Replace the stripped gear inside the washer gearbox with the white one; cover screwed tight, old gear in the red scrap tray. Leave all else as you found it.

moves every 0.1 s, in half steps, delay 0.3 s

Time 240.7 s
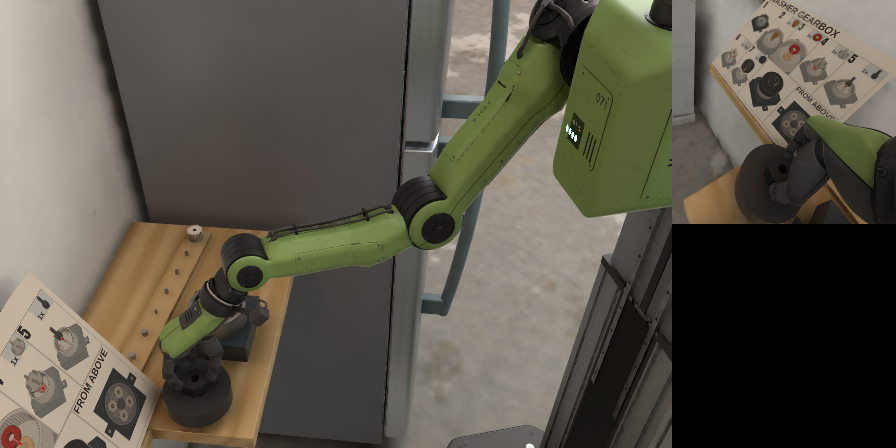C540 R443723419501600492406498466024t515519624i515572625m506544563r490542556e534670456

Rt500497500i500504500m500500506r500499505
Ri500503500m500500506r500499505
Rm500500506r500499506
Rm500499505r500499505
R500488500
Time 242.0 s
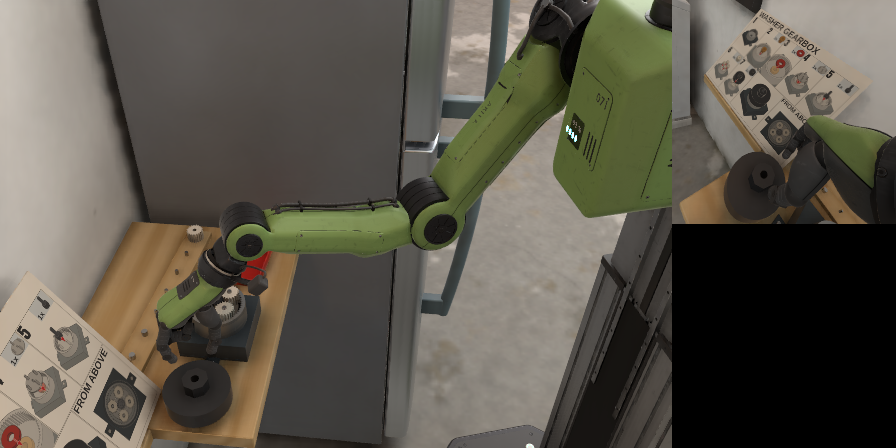C540 R444706426499600491404497471025t515519624i515574625m506543574r490540566e536672460

R510478610507524500500t500505499i500495499m500500499
R509492594507520500500t500499500i500502500m500500501
R506498576507516500500i500501500
R505500553506510501500
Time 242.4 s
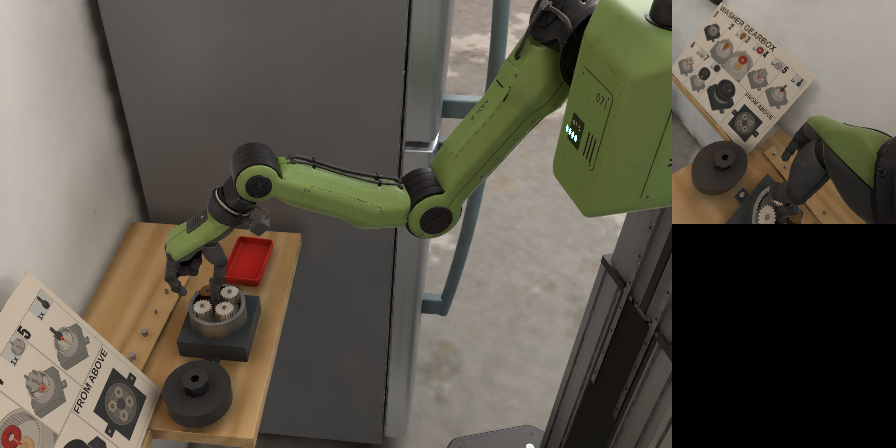C540 R446695448498600495401497486020t515523624i515571625m506543574r490540566e536675472

R501500533504506502500
R501500516
R500500507502502499500
hold
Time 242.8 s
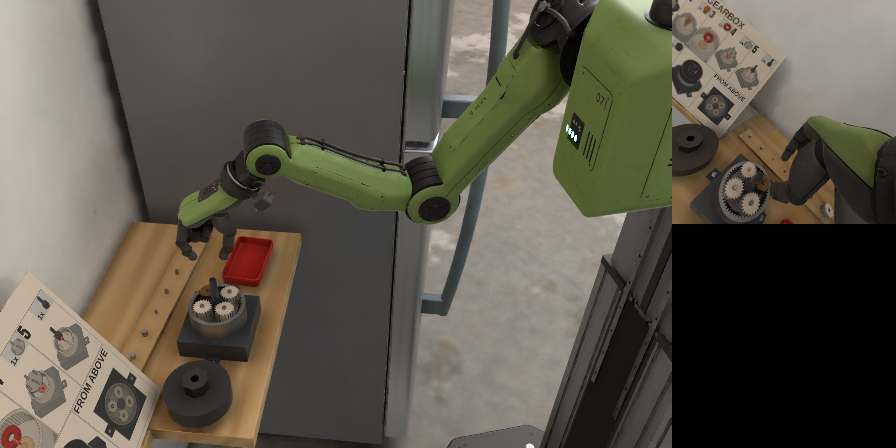C540 R446694462497600500400497496021t515522624i515572625m506543575r490540566e537676480

hold
hold
hold
hold
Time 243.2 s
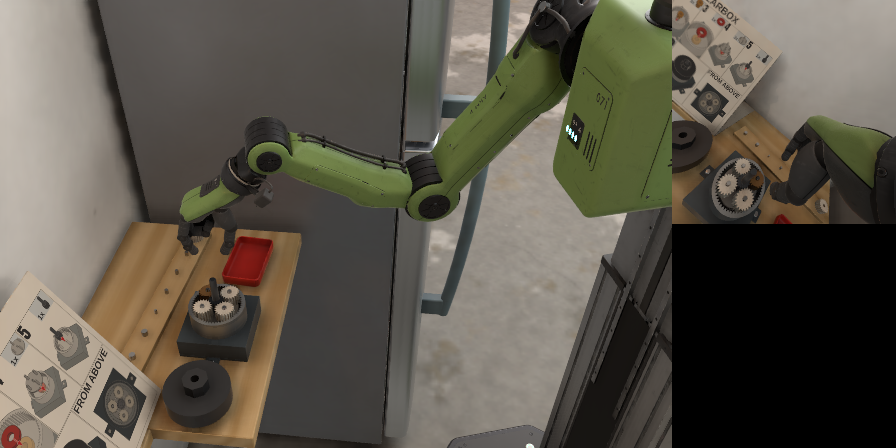C540 R446694463497600500400497497021t515522624i515572625m506543575r490540566e537676480

R498504497507488503500
R495508493515476504500
R492514488528458505500
R490522485536448509500
R491540487536450509500
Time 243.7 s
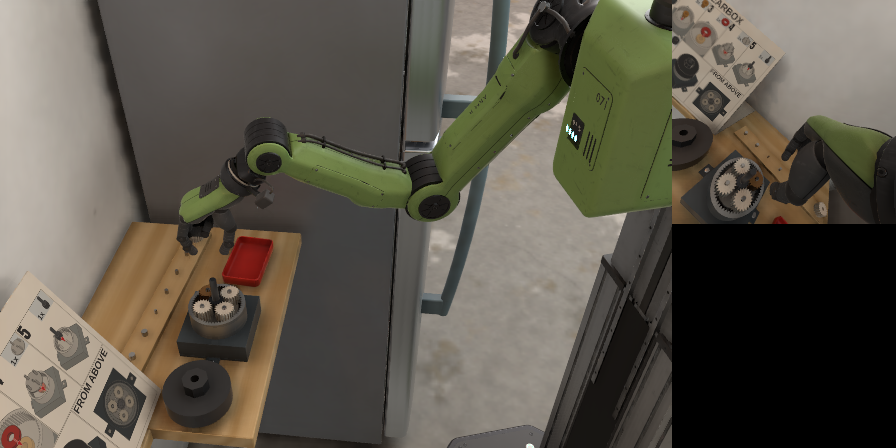C540 R446695463496600505401496489021t515522624i515572625m506543575r490540566e537676480

R495560489527460508500
R498566494515478504500
R501564497
R500552500
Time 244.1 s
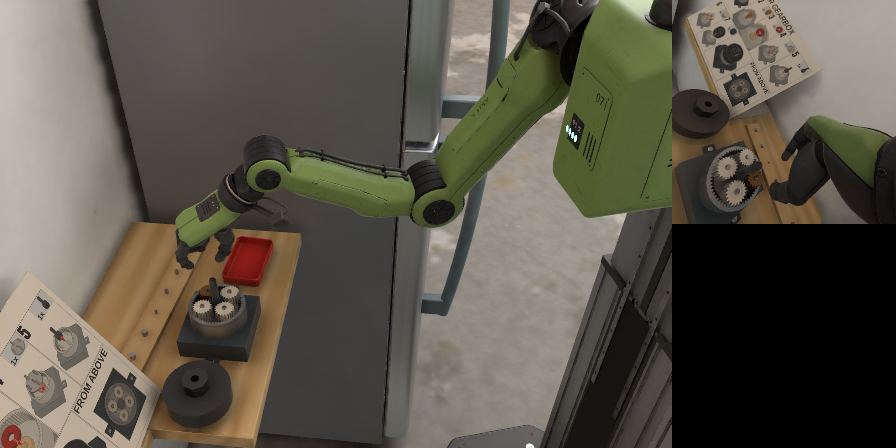C540 R444704461483595526411497454021t515522624i515572625m506543575r490540566e540677477

R499540498500500500500
R501530497
R502522499
R502512499
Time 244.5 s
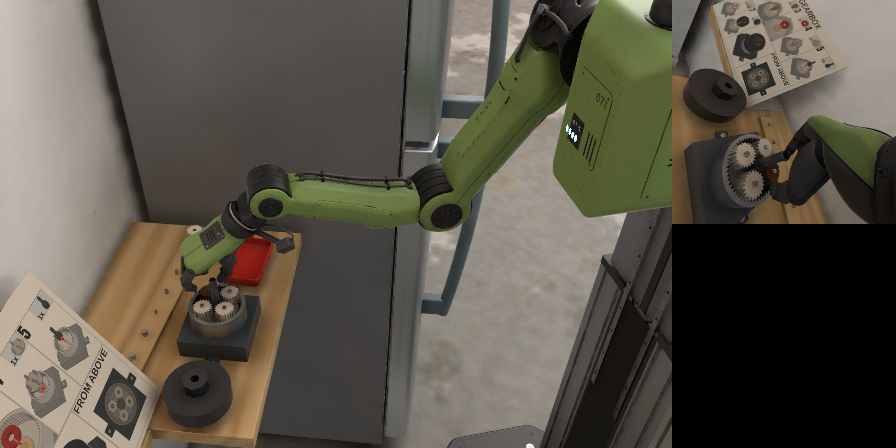C540 R443714461483595526412497453021t515522624i515572625m506543575r490540566e542679477

hold
hold
Rt500500501
Rt500503501i499498501
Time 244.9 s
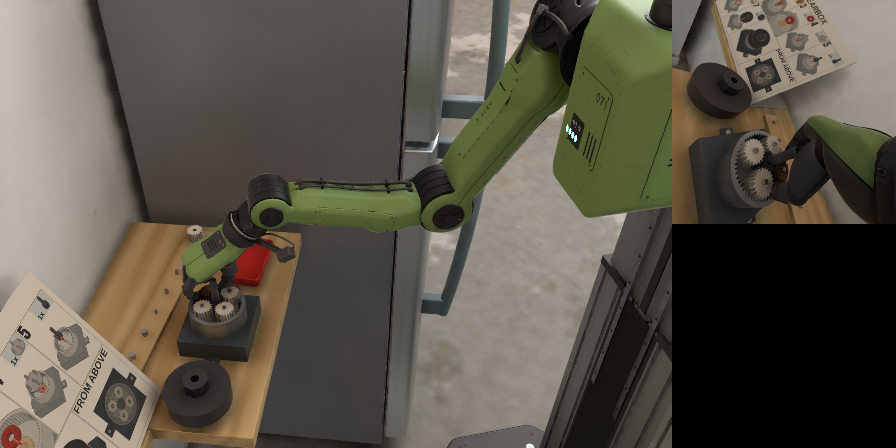C540 R444717461483595526412497453021t515522624i515572625m506543575r490540566e542679477

R500500500t500504500i499497500
Rt501506500i500496500
Rt500506500i500494500
hold
Rt500501500i500499500
Rt501506498i501494498m500500499r500500499
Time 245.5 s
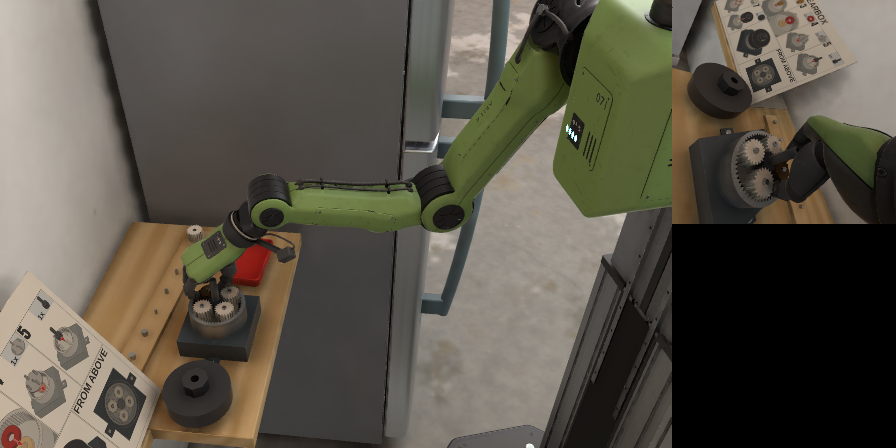C540 R444717461483595526412497453015t515526624i515569625m506543575r490540566e542679477

Rt502512497i502489497m500500497r500500497
R500498500t502515496i502486496
R500488500t501514496m500500497r500500497
R500472500t500512497i501488497m500500497r500500497
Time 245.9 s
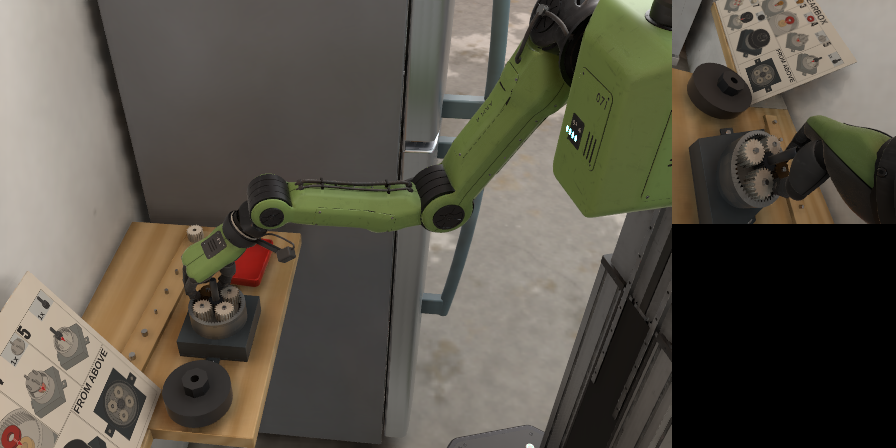C540 R444717461483595526412497453012t515528624i515567625m506543573r490540564e542679477

R500450500t500507498i501492498m500500497
R500432500500502500500t500506499i501494499m500500497r500500497
R501414509500504500500m500500497r500501498
R507410524500508500500m500500497
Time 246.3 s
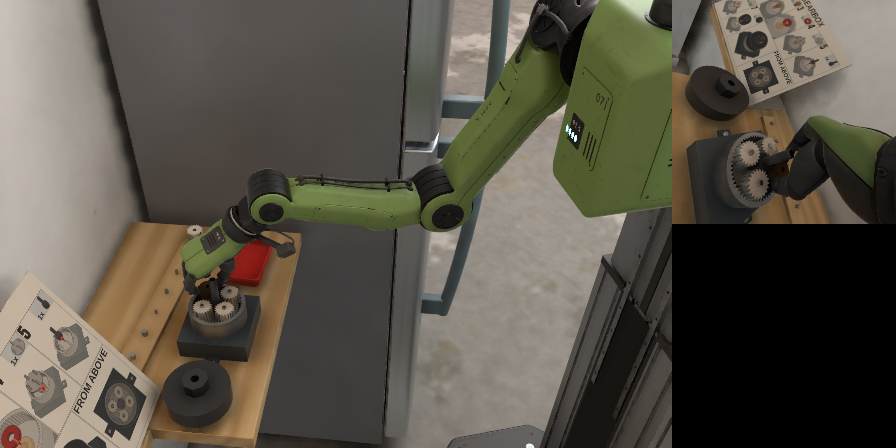C540 R444712461483595526412497453012t515529624i515567625m507543570r490540561e542679477

R519450560502518499500r500501499
R531504590502526499500t500508498i501492498m500501498r500501499
R536550604502528499500t500509498i501490498m500501498r500501498
R533568601503526501500t500506498i501493498
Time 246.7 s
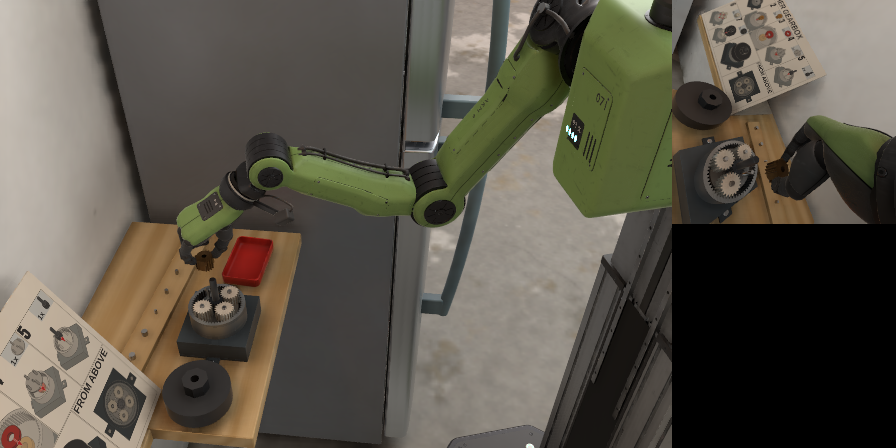C540 R445696467484595527409497459013t515528625i515568625m507544566r490541558e539677480

R531576590503522501500r500501500
R526574579501518502500m500500501
R521568561501514502500r500500501
R515560543500508500500
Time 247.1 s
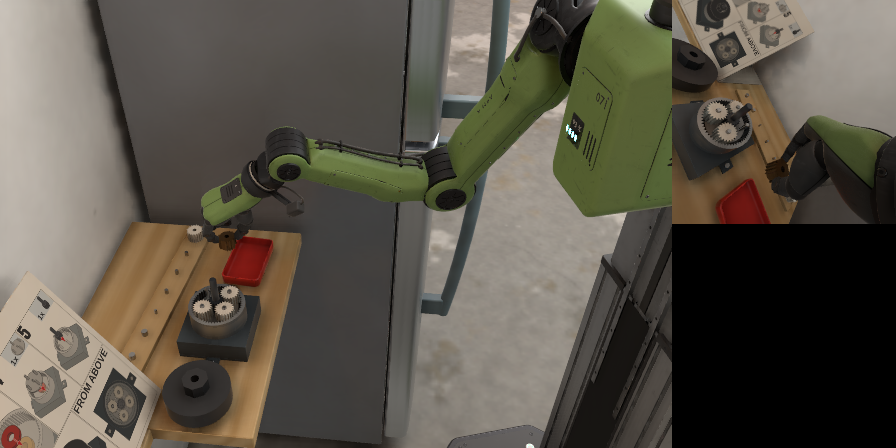C540 R452708487490595531403498476013t515528624i515567625m507545564r490542557e548681495

R508544522500504500500
R501528509
R499512503
hold
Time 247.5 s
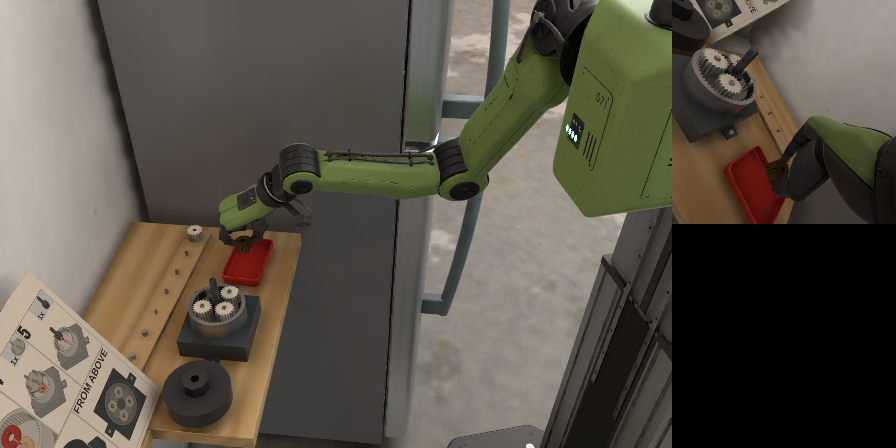C540 R455721496492595531402497483013t515528624i515567625m507544565r490542558e554682500

R502500499
hold
hold
hold
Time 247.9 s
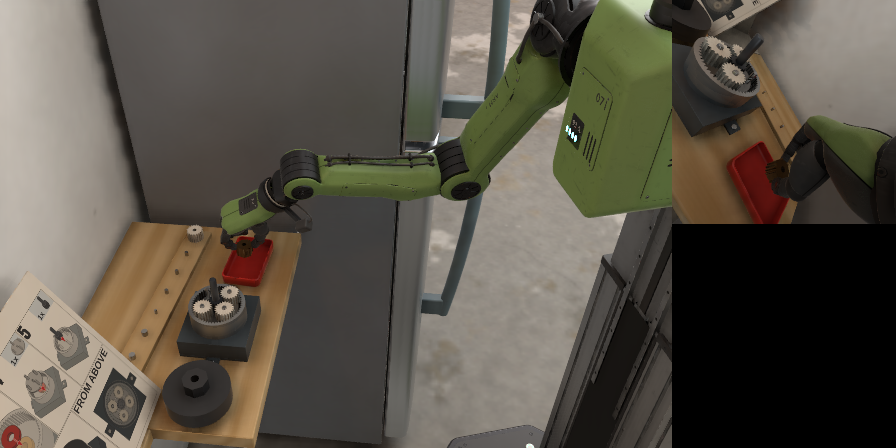C540 R455722497492595531402497483013t515528624i515567625m507545565r490542558e554682501

hold
R499512498500500500500
R497524499
R497538499497498499500
R497540499
R499536498
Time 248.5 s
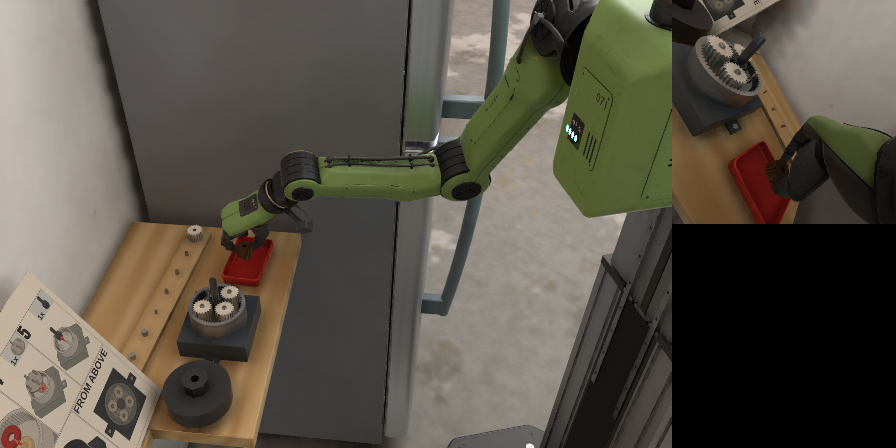C540 R455725497492595531402497483013t515528624i515567625m507545565r490542558e554682500

R500522500
R502512499
hold
hold
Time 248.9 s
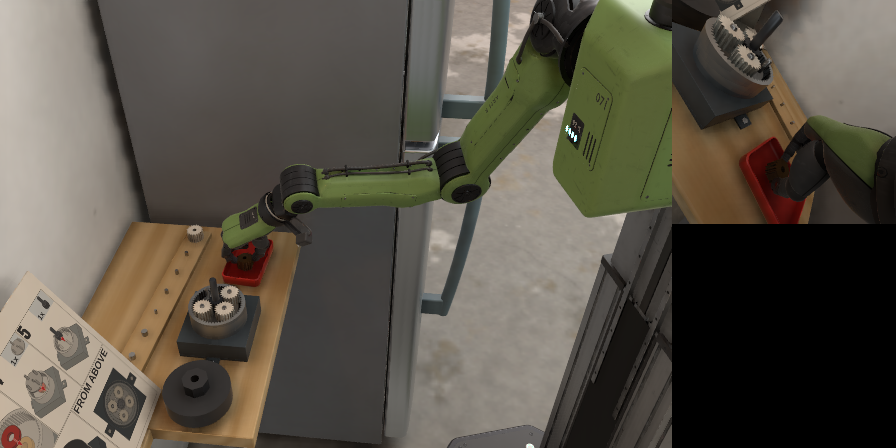C540 R454732496492595530402497482013t515528624i515567625m507545565r490542558e554682499

hold
Rt500504500i500497500
Rt500499500i500499500
Rt500498500i500501500
Rt500497500i500502500
Rt500498500i500503500
hold
Rt500497500i500501500m500499504r500499504
